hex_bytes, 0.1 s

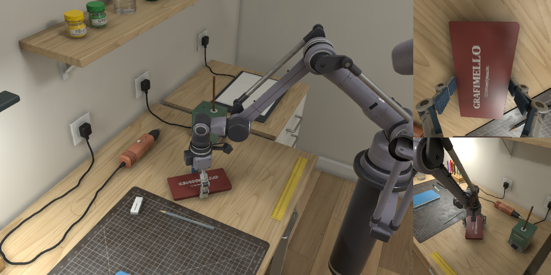R 4 877 915, -2 100 6, 29 6 -95, 94. Camera 888, 2 60 80, 100 -3 0

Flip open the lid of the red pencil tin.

7EB81B80E7FC7FC8233EE
